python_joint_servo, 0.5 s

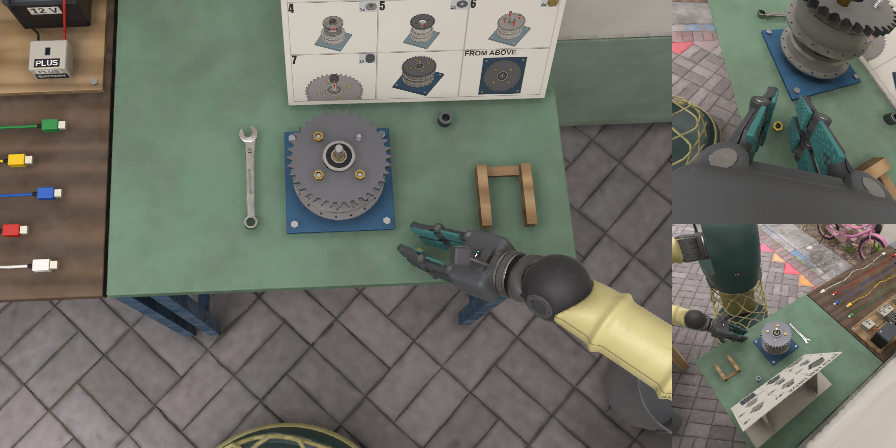R joints 120 58 53 131 115 23 -25, 589 -63 46, 16 75 -64, 98 -21 0, 26. Torso joints 510. Camera 310 -22 1115, 25 8 -97, 31 -95 0
arm.servo_j([2.092, 1.006, 0.933, 2.287, 2.014, 0.410, -0.440])
arm.gripper.move(0.026)
torso.move(0.510)

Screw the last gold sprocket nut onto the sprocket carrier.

arm.servo_j([2.078, 0.999, 0.917, 2.287, 1.990, 0.383, -0.433])
